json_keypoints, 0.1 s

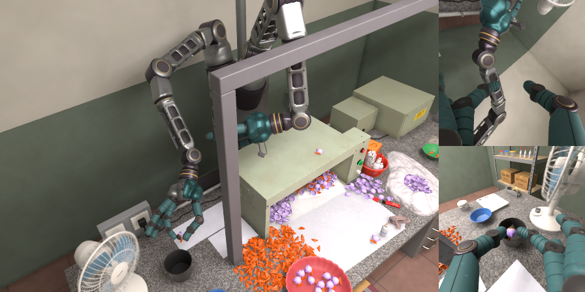R 746 568 165, 62 66 -42, 73 -68 -1, 24, tips 0 -28 231, 37 124 232, 0 24 234, -37 125 232. L 463 457 470, 77 -59 -25, 56 44 70, 60, tips 0 46 232, 37 -164 207, 0 -43 235, -37 -164 207. Camera 1003 1372 1293, -40 -66 -63, -82 57 -7
{"right": {"points": [672.0, 488.5, 216.2, 729.9, 583.1, 165.4, 761.7, 553.3, 165.0], "thumb": [0.0, -27.8, 231.3], "index": [36.8, 123.9, 231.8], "middle": [0.0, 24.2, 234.1], "ring": [-36.8, 124.9, 231.8]}, "left": {"points": [371.3, 528.4, 499.0, 485.9, 474.7, 497.7, 440.5, 439.4, 441.5], "thumb": [0.0, 45.5, 231.9], "index": [36.8, -163.9, 206.6], "middle": [0.0, -43.1, 234.7], "ring": [-36.8, -164.1, 206.5]}}

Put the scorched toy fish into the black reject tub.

{"right": {"points": [680.2, 496.9, 212.0, 743.5, 586.4, 161.1, 764.4, 566.8, 160.8], "thumb": [0.0, -16.4, 226.9], "index": [36.9, 124.0, 231.7], "middle": [0.0, 6.3, 227.2], "ring": [-36.9, 125.0, 231.7]}, "left": {"points": [371.4, 528.4, 498.9, 486.1, 474.9, 497.6, 440.5, 439.4, 441.2], "thumb": [0.0, 45.7, 231.8], "index": [36.9, -163.6, 206.6], "middle": [0.0, -43.4, 234.9], "ring": [-36.9, -163.7, 206.5]}}
